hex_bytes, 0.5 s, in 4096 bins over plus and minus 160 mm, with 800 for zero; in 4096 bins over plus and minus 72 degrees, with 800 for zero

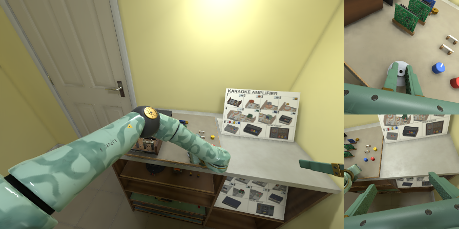R 407 275 186, 2 71 70, 100 1 -3, 110. L 108 501 415, -25 67 70, 94 0 34, 16. Base. Head 22 33. Camera 1384, 0 54 84, 100 0 0

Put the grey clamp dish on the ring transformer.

8008008008008008000009B77C86B58058017FDFF8800800800800800
